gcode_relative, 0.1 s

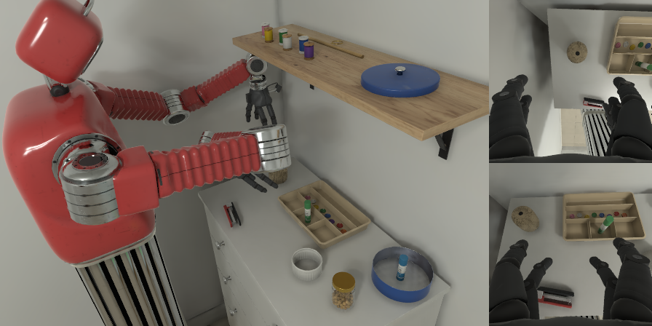R 487 83 164, 65 0 -76, -1 -100 0, 126, tips 18 -74 147, 18 74 146, -18 41 152, -18 -40 152. L 598 263 253, 0 0 -100, 0 -100 0, 126, tips 18 74 147, 18 -74 147, -18 -74 147, -18 74 147. Camera 59 -841 902, 32 77 -55, 89 -44 -10

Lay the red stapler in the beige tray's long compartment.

T1 G91 G1 X-0.7 Y0.5 Z-0.2
T1 M100 (thumb) 0.0 1.2 0.0
T1 M100 (index) 0.0 -1.1 0.2
T1 M100 (middle) 0.0 2.7 0.0
T1 M100 (ring) 0.0 -2.7 0.0
